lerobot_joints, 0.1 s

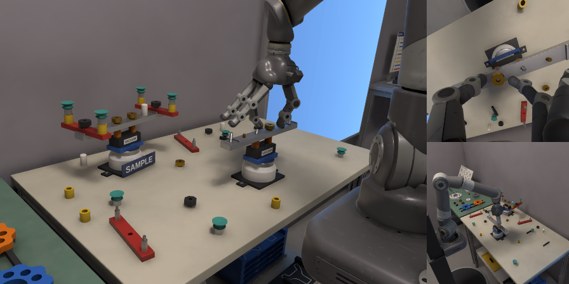R joints 57 2 38 118 -21 70 -102, 449 -140 161, 1 0 -100, 43 90 0, 42, tips 0 -34 176, 30 123 158, 0 31 178, -30 122 160. Torso joints 680. Base. Camera -74 634 428, 64 -68 -34, -71 -70 6
{"j1.pos": 56.7, "j2.pos": 2.2, "j3.pos": 37.7, "j4.pos": 118.3, "j5.pos": -20.9, "j6.pos": 70.1, "j7.pos": -102.3, "grip.pos": 28, "thumb_x.pos": 0.0, "thumb_y.pos": -33.9, "thumb_z.pos": 175.6, "index_x.pos": 30.3, "index_y.pos": 123.4, "index_z.pos": 158.2, "middle_x.pos": 0.0, "middle_y.pos": 31.4, "middle_z.pos": 177.8, "ring_x.pos": -30.3, "ring_y.pos": 121.8, "ring_z.pos": 159.6, "t1.pos": 679.7, "forward.pos": 0.0, "left.pos": 0.0, "turn_left.pos": 0.0}

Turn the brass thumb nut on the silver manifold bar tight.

{"j1.pos": 56.7, "j2.pos": 2.3, "j3.pos": 37.7, "j4.pos": 118.4, "j5.pos": -20.9, "j6.pos": 70.0, "j7.pos": -102.3, "grip.pos": 28, "thumb_x.pos": 0.0, "thumb_y.pos": -34.4, "thumb_z.pos": 175.9, "index_x.pos": 30.3, "index_y.pos": 125.0, "index_z.pos": 156.7, "middle_x.pos": 0.0, "middle_y.pos": 31.5, "middle_z.pos": 177.7, "ring_x.pos": -30.3, "ring_y.pos": 125.9, "ring_z.pos": 155.6, "t1.pos": 679.7, "forward.pos": 0.1, "left.pos": 0.0, "turn_left.pos": 0.0}
